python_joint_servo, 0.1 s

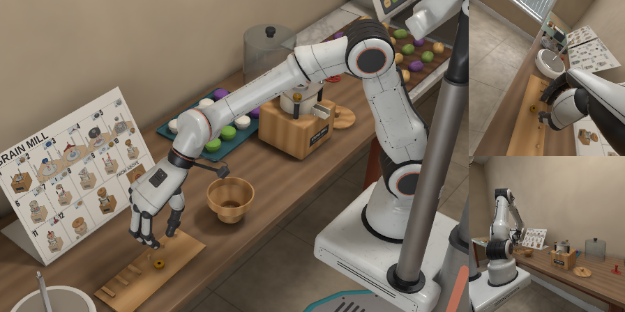R joints -41 17 108 34 36 -80, 441 465 108, 1 0 -100, 19 98 0, 26, tips 21 43 176, 33 90 178, 9 90 177, -14 57 94, -30 56 84. Torso joints 456. Base. Camera -419 1211 1275, 50 -59 -63, -76 -65 1
arm.servo_j([-0.723, 0.292, 1.890, 0.595, 0.636, -1.394])
arm.gripper.move(0.026)
arm.move_thumb(0.021, 0.043, 0.176)
arm.move_index(0.033, 0.090, 0.178)
arm.move_middle(0.009, 0.090, 0.177)
arm.move_ring(-0.014, 0.057, 0.094)
arm.move_little(-0.030, 0.056, 0.084)
torso.move(0.456)
base.move(0.000, 0.000, 0.000)

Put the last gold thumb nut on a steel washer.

arm.servo_j([-0.733, 0.347, 1.881, 0.671, 0.605, -1.461])
arm.move_ring(-0.014, 0.058, 0.093)
